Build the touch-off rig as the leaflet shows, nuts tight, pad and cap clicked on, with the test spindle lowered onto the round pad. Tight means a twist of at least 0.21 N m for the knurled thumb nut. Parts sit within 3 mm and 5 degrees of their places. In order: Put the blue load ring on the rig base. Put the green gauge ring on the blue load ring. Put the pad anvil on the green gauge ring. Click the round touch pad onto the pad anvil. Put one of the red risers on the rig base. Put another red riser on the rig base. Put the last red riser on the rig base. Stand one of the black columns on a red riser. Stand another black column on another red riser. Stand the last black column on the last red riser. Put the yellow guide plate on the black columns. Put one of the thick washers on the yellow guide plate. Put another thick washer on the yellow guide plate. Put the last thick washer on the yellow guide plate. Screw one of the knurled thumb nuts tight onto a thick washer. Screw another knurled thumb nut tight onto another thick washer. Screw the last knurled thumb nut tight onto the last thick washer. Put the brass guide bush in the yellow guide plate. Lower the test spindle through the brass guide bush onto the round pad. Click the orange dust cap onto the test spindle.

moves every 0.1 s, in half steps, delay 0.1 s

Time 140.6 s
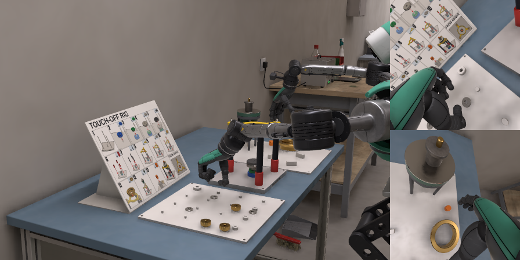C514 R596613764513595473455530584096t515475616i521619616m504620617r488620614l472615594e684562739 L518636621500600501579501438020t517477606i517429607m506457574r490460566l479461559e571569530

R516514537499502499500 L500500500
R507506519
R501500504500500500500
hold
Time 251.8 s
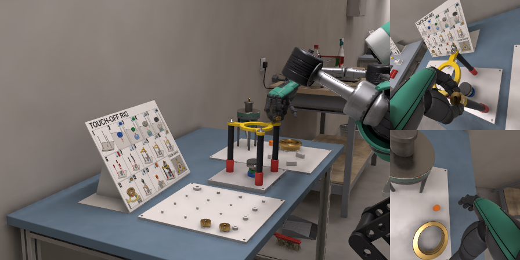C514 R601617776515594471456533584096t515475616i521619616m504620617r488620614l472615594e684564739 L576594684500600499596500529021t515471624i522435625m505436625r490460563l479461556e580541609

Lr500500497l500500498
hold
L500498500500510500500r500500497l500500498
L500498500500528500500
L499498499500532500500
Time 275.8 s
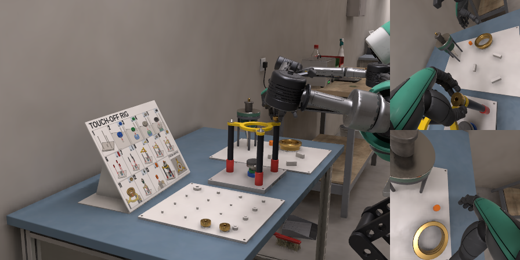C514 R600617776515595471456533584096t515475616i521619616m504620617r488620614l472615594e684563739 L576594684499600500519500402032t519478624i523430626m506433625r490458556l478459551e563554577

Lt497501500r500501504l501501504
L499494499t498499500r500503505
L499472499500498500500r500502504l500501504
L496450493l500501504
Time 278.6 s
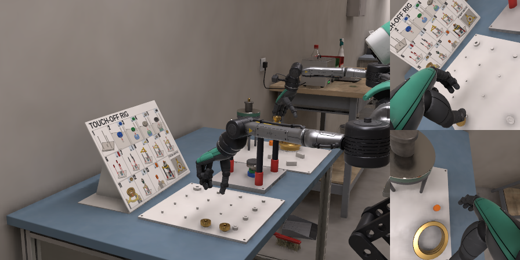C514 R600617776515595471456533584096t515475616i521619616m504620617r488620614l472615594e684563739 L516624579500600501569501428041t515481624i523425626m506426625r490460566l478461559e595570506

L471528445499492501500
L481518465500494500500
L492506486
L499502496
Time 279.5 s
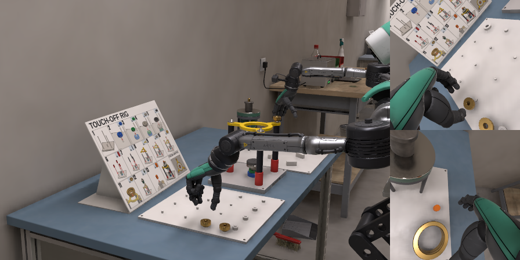C514 R600617776515595471456533584096t515475616i521619616m504620617r488620614l472615594e684563739 L511631569500600501573501431040t515481624i523426626m506426625r490460566l478461559e596571505

L500548500t500501500
L500540500i500498500m500499501r500500501l500500501
L501530499
L501516499
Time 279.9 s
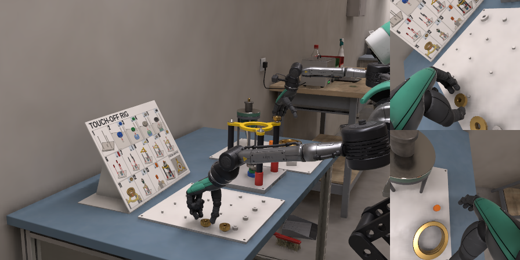C514 R600617776515595471456533584096t515475616i521619616m504620617r488620614l472615594e684563739 L511641569500600501573501432036t515478624i523428626m506427625r490459566l479461559e595572506

hold
hold
hold
Lt500495500i500504500m500505500
hold
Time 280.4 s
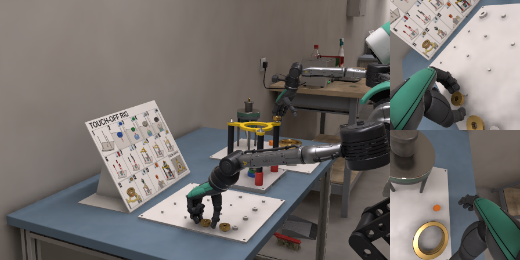C514 R600617776515595471456533584096t515475616i521619616m504620617r488620614l472615594e684563739 L511643569500600501573501432037t515479624i523427625m506427625r490459566l479461560e595572506

Li500504500m500505500
Lt500496500i500504500m500505500
Li500504500m500505500
Lt500499500i500504500m500506500
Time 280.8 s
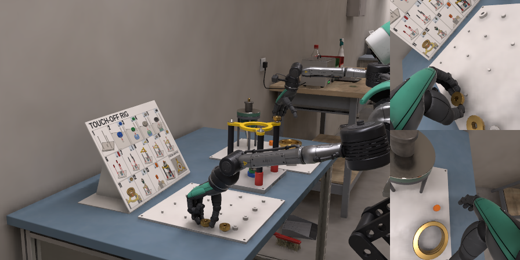C514 R600617776515595471456533584096t515475616i521619616m504620617r488620614l472615594e684563739 L511643569500600501573501432026t515474624i524433625m506433626r490459566l479461560e595572506

Lt500502500i500505500m500500499
L500500500t500496499i500501500m500502499
Lt501489498i500501499m500504498r500500498l500500498
Lt501486497i499502499m500506498r500500497l501500497
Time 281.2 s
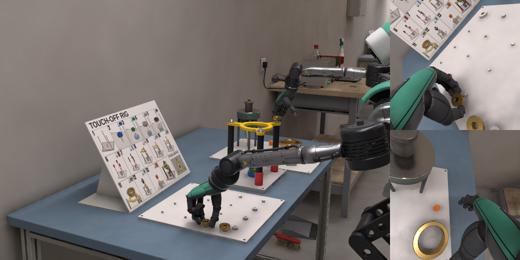C514 R600617776515595471456533584096t515475616i521619616m504620617r488620614l472615594e684563739 L511643569500600501573501432026t515476624i524435626m507435625r490459566l479461560e595572506

Lt500490498m500505498
Lr500500497l501499497
Li500504499m499506498r500500497
Ll500500498
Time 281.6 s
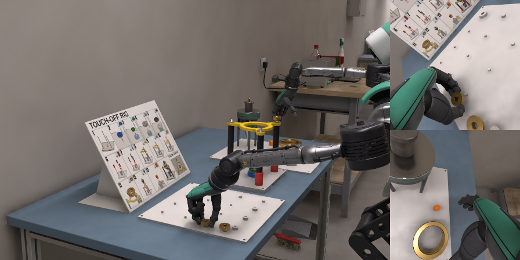C514 R600617776515595471456533584096t515475616i521619616m504620617r488620614l472615594e684563739 L511643569500600501573501432024t515473624i523434625m507435625r491460563l479461557e595572506

Lt500490498r499500497l500500498
L500486506l500500498
L504464516499496501500r500499497l500499498
L509448538499490501500l500499498
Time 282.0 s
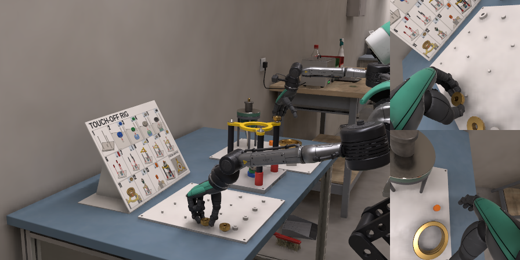C514 R600617776515595471456533584096t515475616i521619616m504620617r488620614l472615594e684563739 L511642569500600501573501432023t515473624i524435625m506435625r490460559l479460554e595572506

L515446568500484500500r500499498
L517450591500480500500t500489497i499504499m500507498l500499499
L518452598500478500500t501487497i499505499r499499499l500499499
L520454600500478500500
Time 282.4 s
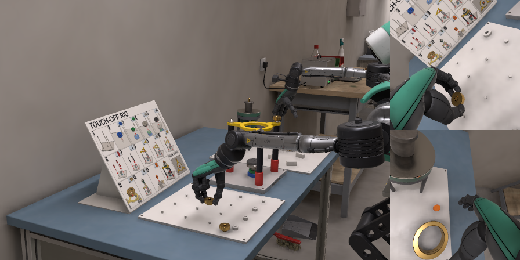C514 R601617776515595471456533584096t515475616i521619616m504620617r488620614l472615594e684563739 L514631584499600500581501442023t515473624i524435625m506435626r490459557l478459552e592571508

L521452598500478500500m500507497r500499499
L521452598500476500500t500488497r500499499
L520454597500476500500e442492558
L520454597501478499500
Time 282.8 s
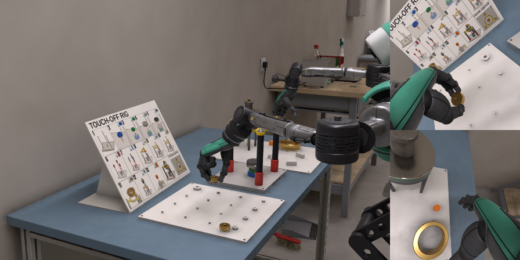C514 R600617776515595471456533584096t515475616i521619616m504620617r488620614l472615594e684563739 L519621604499600500590501456023t516473624i524434625m506435625r490458556l478458551e582572516

L520452597500478500500
L521454598500478500500
L521452598500478500500e448480593
L521454598500478500500
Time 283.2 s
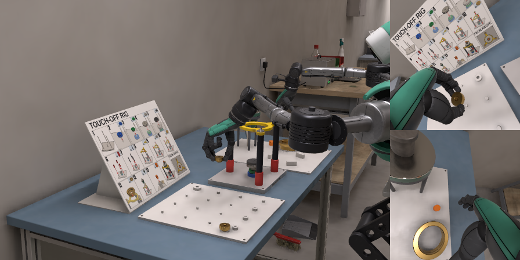C514 R600617776515595471456533584096t515475616i521619616m504620617r488620614l472615594e684563739 L523612624499600500596500471023t515473624i524434625m506435625r490457556l478458551e570570532

L520452597500476500500
L520454597500476500500
L521452598500478500500
L521452598500478500500e489468614
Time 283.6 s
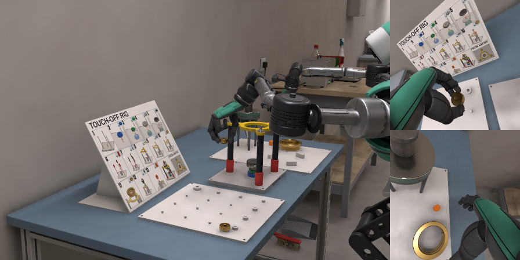C514 R600617776515595471456533584096t515475616i521619616m504620617r488620614l472615594e684563739 L527603642500600500599500486023t515473624i524434625m506435625r490457556l478458551e562565553

L521454595500478500500e499468616
L521454595500478503500e511468616
L521452598501478501500e522472620
L520454594501478501500e533470617
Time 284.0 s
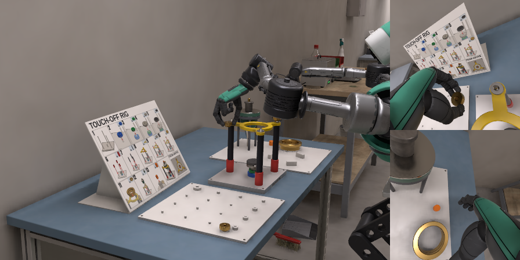C514 R600617776515595471456533584096t515475616i521619616m504620617r488620614l472615594e684564739 L532593665500600500600500504023t515473624i524434625m506435625r490457556l478458551e562559578

L520462588500478500500
L515480568501482501500
L509506541501486501500
L501518516501490501500
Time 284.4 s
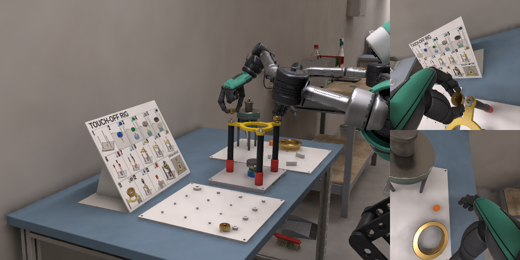C514 R601617776515594471456533584096t515475616i521619616m504620617r488620614l472615594e684563739 L536587681500600500598500518023t515473624i524435625m506435625r490457556l478458551e570554601

L499512501
hold
hold
hold
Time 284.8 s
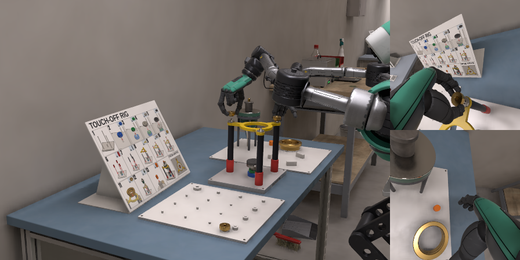C514 R600617776515595471456533584096t515475616i521619616m504620617r488620614l472615594e684563739 L535589682500600500598500521023t515473624i524435625m506435625r490457556l478458551e571555604

L501502501
L500506500
L501510499
L501510499
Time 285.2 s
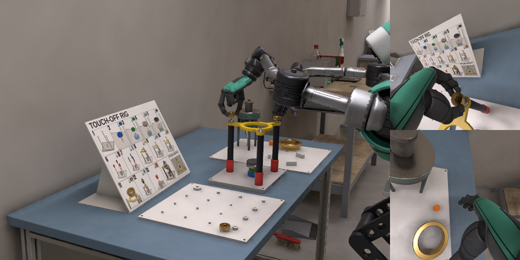C514 R600617776515594471456533584096t515475616i521619616m504620617r488620614l472615594e684563739 L535590682500600500598500521023t515473624i524435625m506435625r490457556l478458551e571556604

L501510499
L500510500
L499510499
L500506500
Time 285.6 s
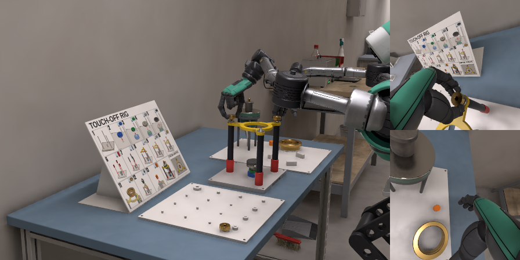C514 R600617776515595471456533584096t515475616i521619616m504620617r488620614l472615594e684563739 L535592682500600500598500521023t515472624i524434625m506435625r490457556l478458551e571557603

hold
L500500500
hold
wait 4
L501500501500532500500
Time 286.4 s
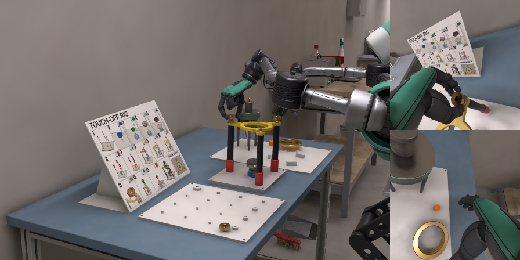C514 R600617776515595471456533584096t515475616i521619616m504620617r488620614l472615594e684563739 L535592682500600501598500521023t515472624i524434625m506435625r490457556l478458551e571557603

L501500501500562500500
L501500499500576500500
L500500500500578500500
L500500500500578500500e479510437
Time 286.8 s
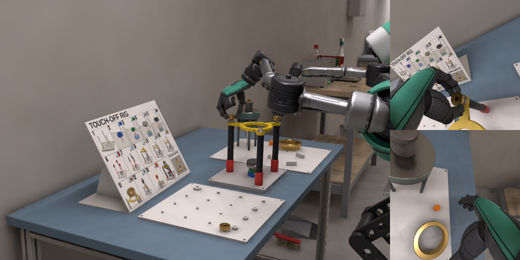C514 R600617776515595471456533584096t515475616i521619616m504620617r488620614l472615594e684563739 L536592682499600500598501480023t515472624i524434625m506435625r490457556l478458551e566559594

L500500500500572500500
L500498500500546500500
hold
hold
